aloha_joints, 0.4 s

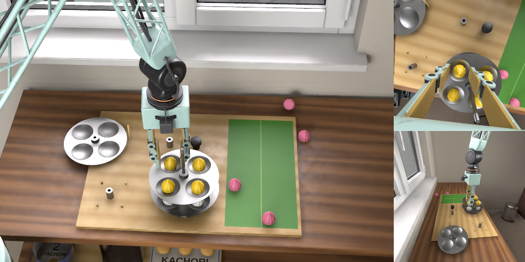R joints 47 41 125 0 14 -54, 453 -452 134, 0 0 -100, 11 -99 0, 54. Torso joints 228. Base. Camera -663 -647 1509, 66 7 -75, 8 -100 -2
[0.819, 0.715, 2.178, 0.005, 0.250, -0.936, 0.31, 0.228, 0.000, 0.000, 0.000]

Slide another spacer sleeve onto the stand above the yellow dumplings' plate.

[0.815, 0.687, 2.172, 0.003, 0.285, -0.931, 0.31, 0.228, 0.000, 0.000, 0.000]
